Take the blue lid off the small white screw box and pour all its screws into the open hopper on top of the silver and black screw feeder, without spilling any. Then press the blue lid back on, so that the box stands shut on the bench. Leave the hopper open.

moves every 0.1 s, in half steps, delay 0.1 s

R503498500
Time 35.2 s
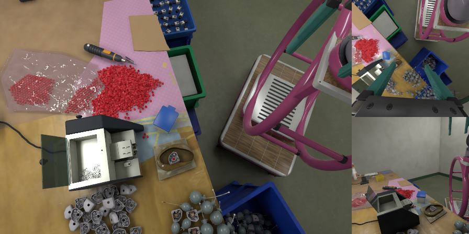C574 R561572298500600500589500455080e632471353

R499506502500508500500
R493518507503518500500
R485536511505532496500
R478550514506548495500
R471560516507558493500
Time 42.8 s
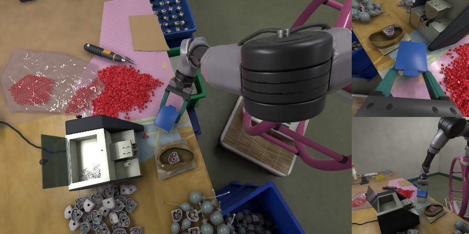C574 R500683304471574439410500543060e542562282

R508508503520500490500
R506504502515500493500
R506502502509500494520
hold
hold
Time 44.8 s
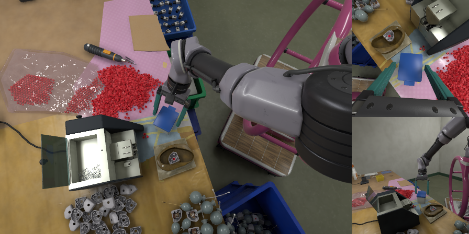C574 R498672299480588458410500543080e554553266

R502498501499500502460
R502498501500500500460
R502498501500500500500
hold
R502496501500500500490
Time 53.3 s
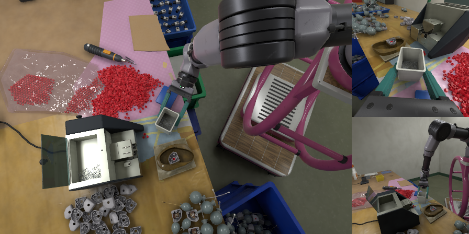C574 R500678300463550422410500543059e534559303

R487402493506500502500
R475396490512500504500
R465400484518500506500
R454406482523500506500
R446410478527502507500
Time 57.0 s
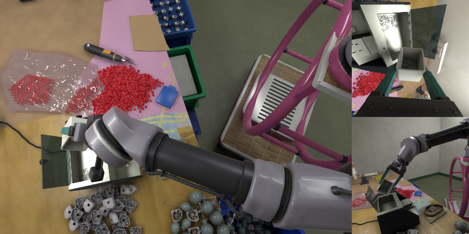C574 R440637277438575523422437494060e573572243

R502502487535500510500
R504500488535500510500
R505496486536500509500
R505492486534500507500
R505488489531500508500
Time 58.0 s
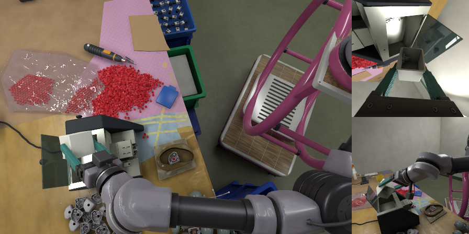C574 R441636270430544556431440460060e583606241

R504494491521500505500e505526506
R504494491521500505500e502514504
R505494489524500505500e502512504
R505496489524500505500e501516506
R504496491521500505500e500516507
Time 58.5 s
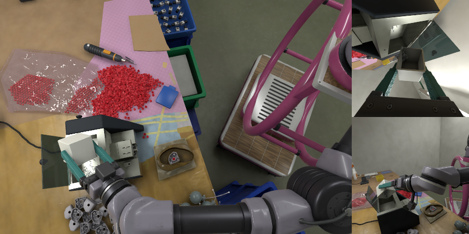C574 R442636267428528564433447448060e583611242

R506496492521500505500e498514506
R506496492521500505500e498512506
R504496491518500506500e495510506
R504496495510500503500
R504496498
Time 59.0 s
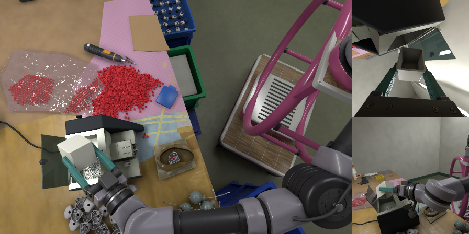C574 R442636265427514567435453440060e583614244

hold
hold
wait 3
R502494501
hold
hold
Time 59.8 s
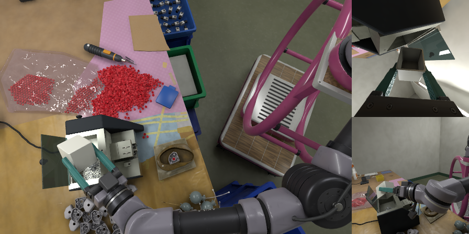C574 R442636265427514567435453440059e583614244

hold
R507490507490500497500
R511486515476500495500
R516484522467500494500
R518486526464500491500
R521486525463500490500
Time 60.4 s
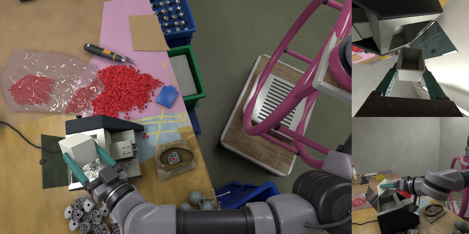C574 R444634268428528563434446449059e587602237

R524488525461500492500
R528492526461500492500
R534494527463500490500
R539496528463500490500
R540498529463500490500
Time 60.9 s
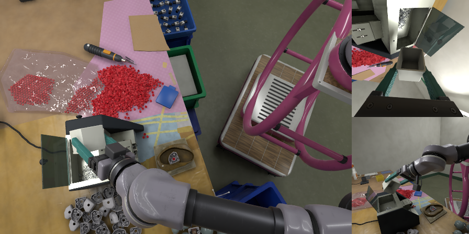C574 R451633275431554548429437469059e589572233

R542500530463500490500
R543500529461500489500
R544498527460500491500
R542498528463500490500
R542498528463500490500
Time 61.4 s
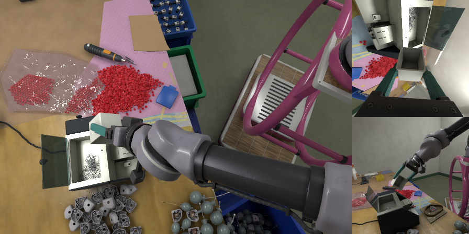C574 R461633283436573526424436491059e580530251

R543498526463500490500
R540496524464500491500
R538496520467498491500
R533500519469498492500
R532504518469498492500e460466671
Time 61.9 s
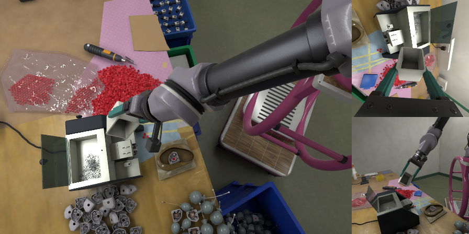C574 R471634289443582502419443510059e566503297

R533508519469498492500e466484663
R534512517467500491500e469500663
R534516517464500491500e471516669
R537522517464498491500e472534675
R539526518463498490500e476554683
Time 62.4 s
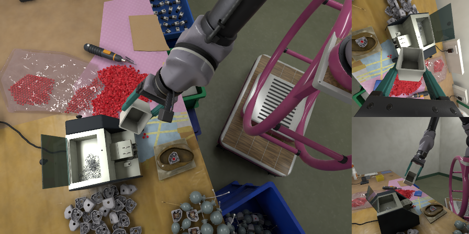C574 R479637294448583478415453525059e559504338

R537532517461500489500e480576688
R537538514460500491500
R538546513460498491500
R536552511460498491500
R537558510460498491500
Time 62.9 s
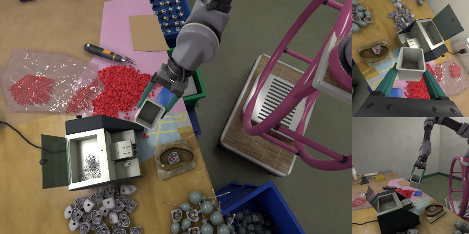C574 R488646297455575451412471537059e556529383

R537560510458498489500
R536564509461498489500
R534570507461500489500
R531576505466500493500
R524584508474500496500
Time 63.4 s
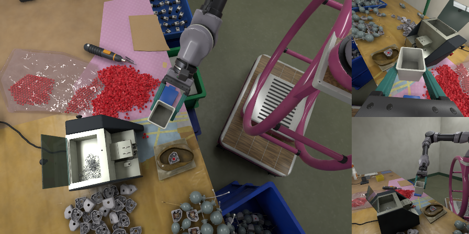C574 R496663300461557428410493543059e567574413

R518578503484500495500
R512558501492500497500
R506538499
R502528501500500500521
R502516501
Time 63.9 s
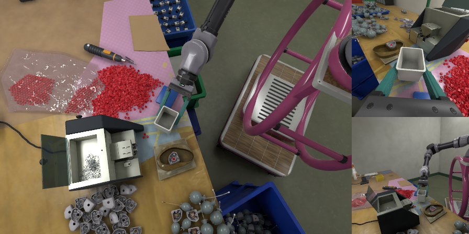C574 R499679300463550422410500543059e572595415

R502506501
hold
hold
hold
hold
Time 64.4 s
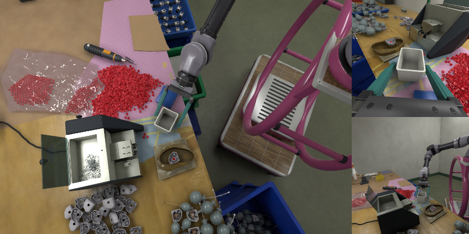C574 R499681300463550422410500543080e572595415

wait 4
R500498500
hold
R501498498
hold
hold
R503482500
R503458500
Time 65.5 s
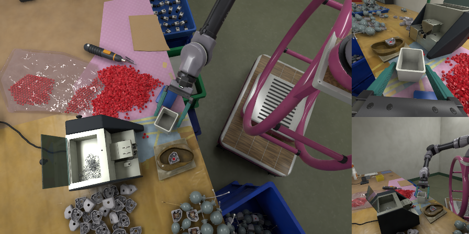C574 R499680300463550422410500543080e571595415

R502430501
R500408503
R502422518511500495500
R502462541523500489500
R502502556531500485500
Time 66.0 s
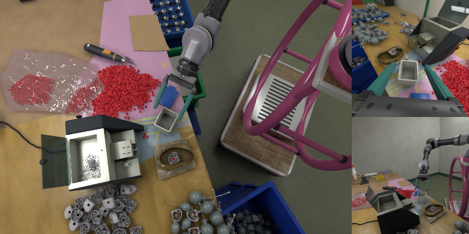C574 R499664304465558426410500543080e568569414

R500530564533500485500
R499542566535500483500
R501544567535500483500
R501536557532500483500
R500528547527500487500
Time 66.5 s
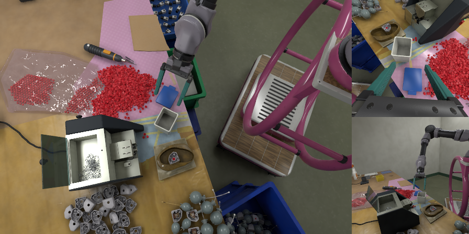C574 R498674321475581447410500543080e557544395

R501516533519500491500
R502508518511500495500
R503502507
hold
hold
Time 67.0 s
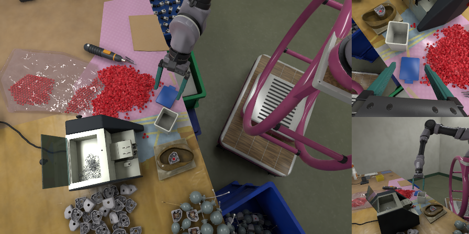C574 R498677326478586455410500543080e553539387

R503500500
R504514501
R506528502
R506532502
R503532502502500501500
R502528501
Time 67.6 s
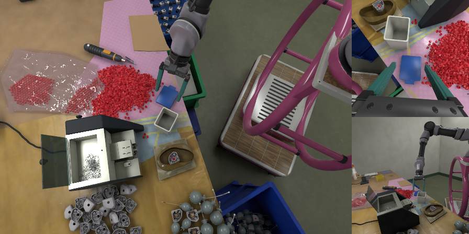C574 R499682326478587455410500543080e552545388

R503522500
R502510501
hold
hold
R503498500500500500460
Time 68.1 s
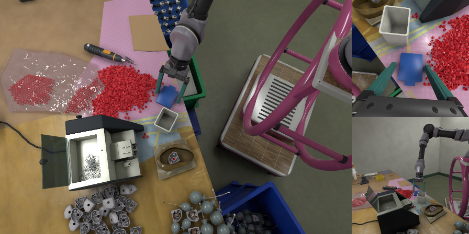C574 R499687326478587455410500543080e551548389

R503498500500500500460
R503498500500500500460
hold
R500496500500500500460
R500496500500500500490
R502496501500500500490
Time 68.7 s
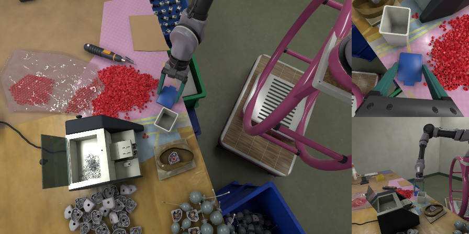C574 R499687326479587455410500543065e551548388

R503498500500500500490
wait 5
R502476501
R502452501
R503428500
R504418491e525434493
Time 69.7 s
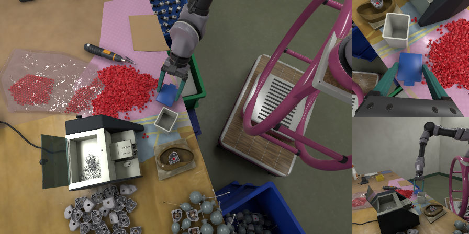C574 R499678326478587455410500543065e553540387

R509428467e514442478
R514450443
R514476436
R512492447
R508498461
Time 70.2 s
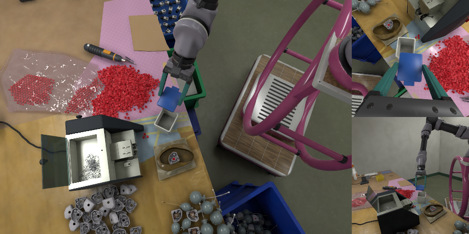C574 R501668314479587455410500543065e553530379

R506498475
R506498482
R506498485
R504496491
R502496494
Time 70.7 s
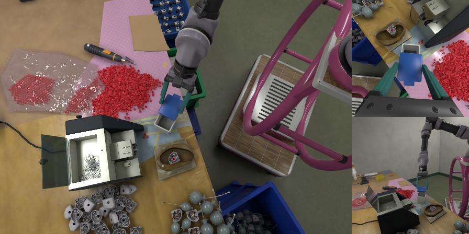C574 R502668309479587455410500543065e551530376

hold
hold
hold
R494498481
R487500461502500501500
R483506455
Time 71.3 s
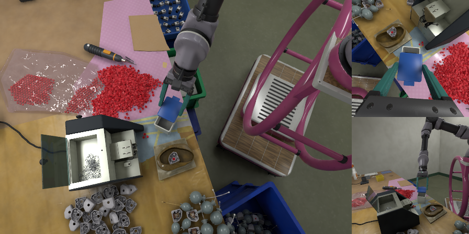C574 R501668304479587455410500543065e549530371

R484510464
R491512479
R500512490
R501508498
R502508501
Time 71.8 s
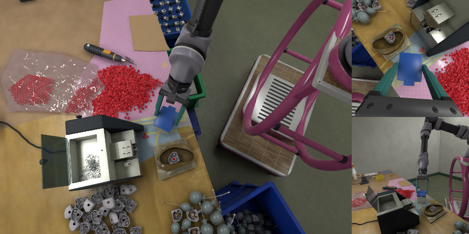C574 R498672299478587456410499543065e545533367

R502508501
R502508501
R503514500
R503516500
hold
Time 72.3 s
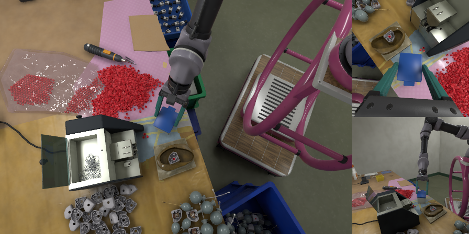C574 R498673299478587456410499543066e545535367

hold
R502506501
R503496500
R503488500
R502482497
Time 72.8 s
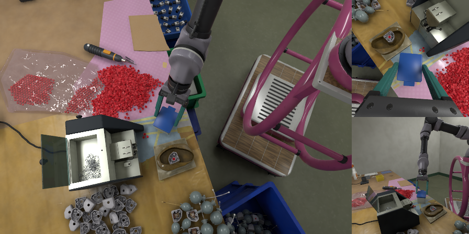C574 R498672299478587456410499543065e545534367

R499484492502500501500
R497490488
R495494489
R497496493
hold
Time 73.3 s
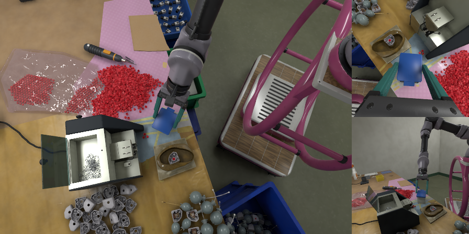C574 R497670297478587456410499543065e545532364

hold
hold
R503498500496500502500
R503496500490500503500
R502494501488500506500
R502494501489500505500
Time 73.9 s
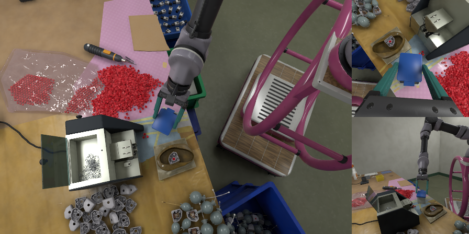C574 R497670297476584452410499543065e546536371

R501496498493500503500
hold
hold
hold
hold
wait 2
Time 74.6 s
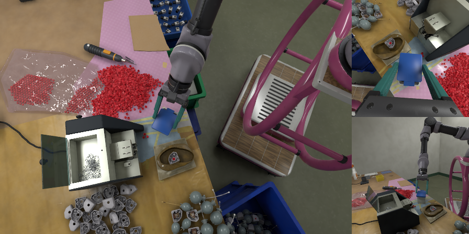C574 R497670296475583450410499543065e547538374

R504496508
R508498516
R510498517499500502500
R508500513
R504502508
R503506502
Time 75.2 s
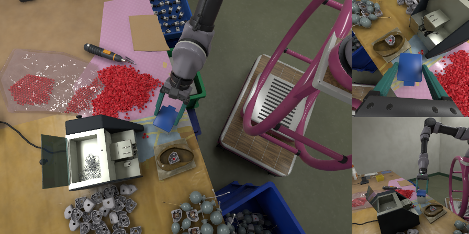C574 R498670299475582449410499543065e548539378

R503508502
R502506501
R502506501
R503508500
R503510500
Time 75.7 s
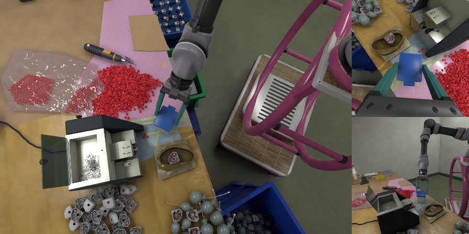C574 R498673300475582449410499543065e547542379

R502510501502500501500
R502512501
R502510501
R503500500
R503492500
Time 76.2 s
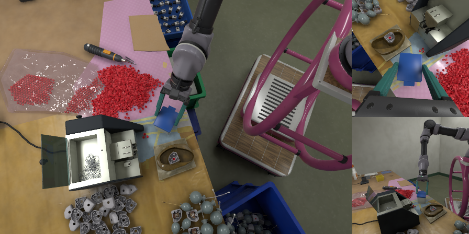C574 R498674300475582449410499543065e547542379

R501482498
R500476497
R499482492
R495490486
R497494488
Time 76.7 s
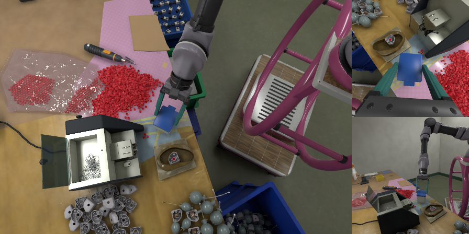C574 R498670298475583450410498543065e547538376

R499496494
hold
hold
hold
R504502508
R509508514
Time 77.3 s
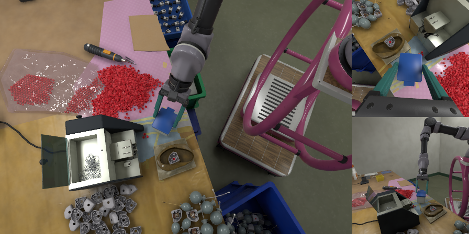C574 R497670297475583450410498543065e547539376

R508512513
R505510506498500499515
R503506502
hold
hold
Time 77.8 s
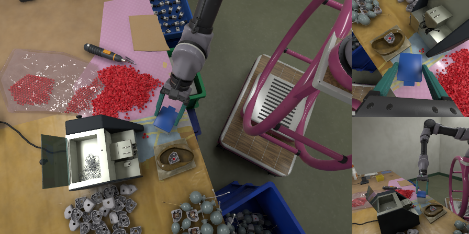C574 R498673299475582449410499543080e547541378

R502494501
R505478506
R509458514
R512436521
R514420525
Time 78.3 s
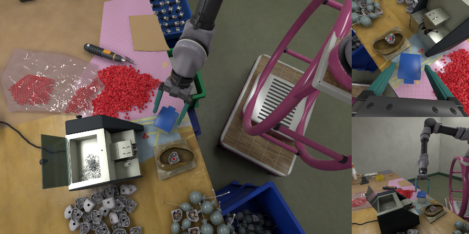C574 R499667302475582449410499543080e551534380

R517414527
R516418526
R513436519
R509458511
R505476506
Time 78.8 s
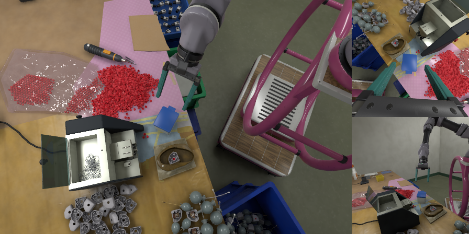C574 R502648308475582449410499543080e562518381

R503486502
hold
hold
R502498501
hold
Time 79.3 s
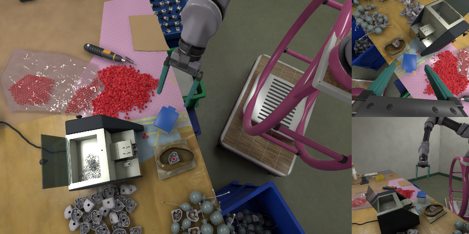C574 R503646308475582449410499543080e563517381

hold
hold
hold
hold
hold
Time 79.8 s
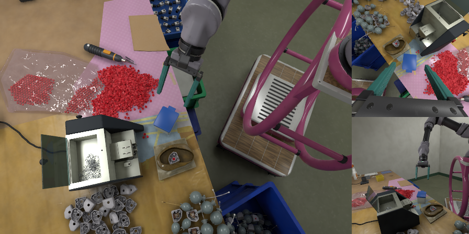C574 R503646308475582449410499543080e563517381

done
